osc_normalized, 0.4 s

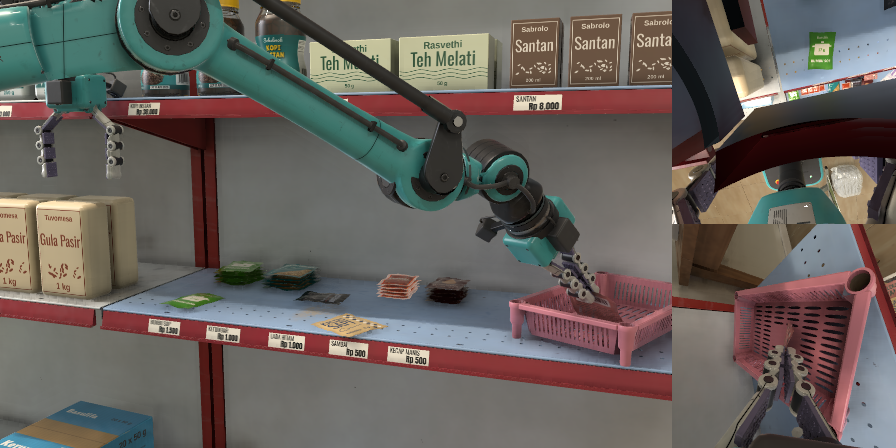R 665 -837 693, 59 -42 -69, -56 39 -73, 1. L 540 -72 843, 0 0 -100, 0 -100 0, 116. Camera -349 -863 935, 92 36 -15, 37 -93 -1

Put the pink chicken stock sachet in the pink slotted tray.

[-0.012, 0.010, -0.016, 0.004, 0.014, 0.001, 0.38, 0.000, 0.000, 0.000, 0.000, 0.000, 0.000, -1.00]
